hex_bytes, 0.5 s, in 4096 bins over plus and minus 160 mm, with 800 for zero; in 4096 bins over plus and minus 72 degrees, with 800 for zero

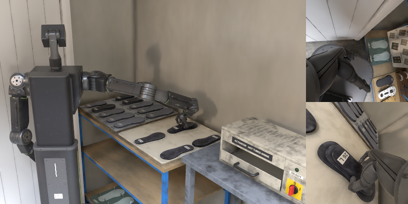R 179 950 2051, 9 99 8, -57 -2 82, 28, tips 13 12 91, 13 67 91, 5 37 53, -8 34 48, -18 34 44. L -542 1334 2049, 88 48 0, 41 -75 -52, 81, tips 13 10 103, 18 -89 104, 3 -90 105, -10 -90 102, -24 -88 86. Base. Camera 1804, 0 36 93, 100 0 0

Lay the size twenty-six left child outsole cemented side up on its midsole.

7EC806771800800800D76800800800800800800800800800800800800800800800800800800800800800000800800800800800800800800800800800800800800800800800800
